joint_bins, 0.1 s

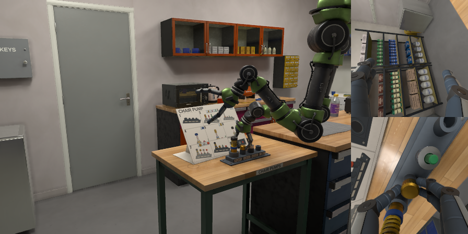R joints -35 4 97 -18 -65 -151, 483 20 78, -1 0 -100, -99 -15 1, 28, tips 0 -23 146, 12 21 147, -12 23 147. L joints 23 2 138 1 -110 0, 527 412 368, 87 36 -34, -31 -14 -94, 126, tips 0 75 145, 12 -74 147, -12 -74 147. Torso joints 814. Base. Camera -13 1423 537, 56 -81 -19, -82 -57 -2

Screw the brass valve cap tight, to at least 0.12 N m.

124 135 120 112 104 167 34 128 137 125 128 122 126 128 121 126 128 128 128 128 128 128 255 128 128 128 128 128 128 128 128 128 128 128 128 128
